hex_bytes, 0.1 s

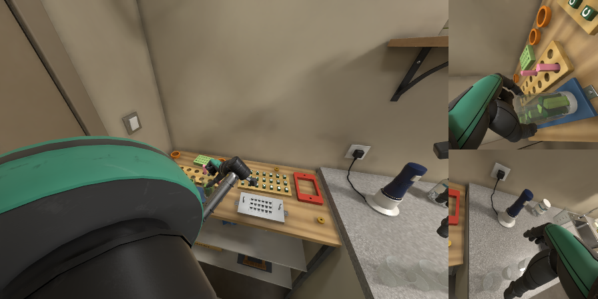R 492 312 192, 0 100 0, 78 0 63, 96, tips 15 -12 123, 21 106 124, 4 106 125, -13 107 122, -28 104 102. L -70 485 472, -65 76 0, 1 0 -100, 35, tips 15 -13 124, 16 -80 125, 6 -45 62, -10 -43 56, -22 -42 51. Base. Head 51 34. Camera 612, 0 57 82, 100 1 0

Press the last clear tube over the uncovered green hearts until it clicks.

800800800800800800000800800800800800800800800800800800800800800800805806806800800800CC4800800800800800800800800800800800800800800800800800800800800
